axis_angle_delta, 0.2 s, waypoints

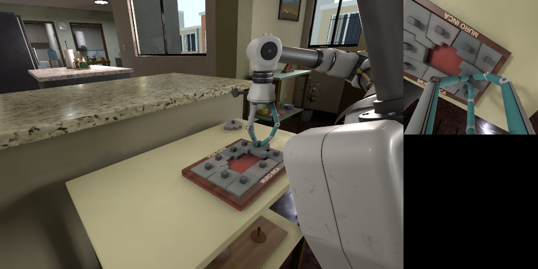R 475 -233 801, 0 0 -100, 14 -99 0, 13, tips 0 -10 199, 11 7 199, -13 8 199. Base. Camera 82 280 1104, 75 -53 -39, -59 -80 -4

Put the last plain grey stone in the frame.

position: 0.0 0.1 -0.4; rotation: 0.09 0.13 -0.99 0.5; gripper: 0.0; thumb: 0.0 1.2 -0.4; index: -1.8 -0.9 -0.7; middle: 1.8 -0.9 -0.7
base: 0.0 0.0 0.0
